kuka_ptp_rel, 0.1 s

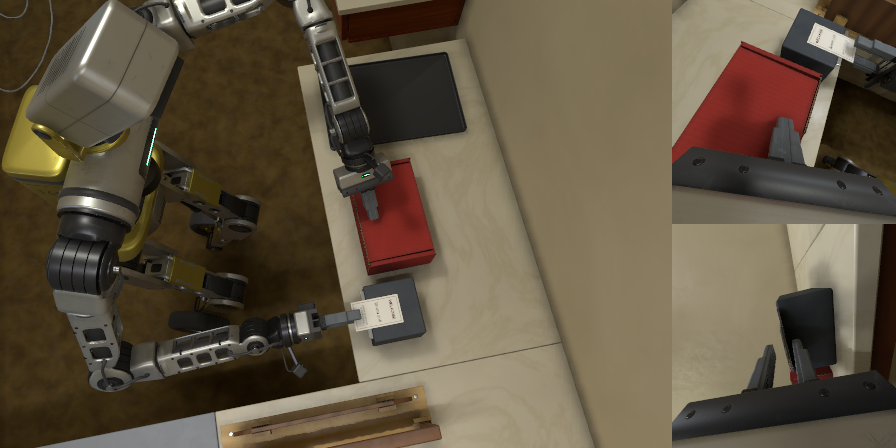R joints -9 30 -12 109 -13 -3 -50, 502 -215 77, 95 31 0, 0 0 -100, 25. L joints 102 28 -122 95 -82 23 1, 517 8 98, 30 -57 -77, -88 -47 0, 0. Torso joints 389. Base. Camera 493 -390 1204, -4 31 -95, 99 11 -1

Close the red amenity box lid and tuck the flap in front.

R: PTP_REL {A1 -0.02, A2 0.64, A3 -0.01, A4 1.05, A5 0.30, A6 -0.94, A7 0.28}
R: GRIP(6.5)
L: PTP_REL {A1 0.23, A2 0.67, A3 1.84, A4 -0.94, A5 2.52, A6 2.23, A7 -2.77}
L: GRIP(0.2)
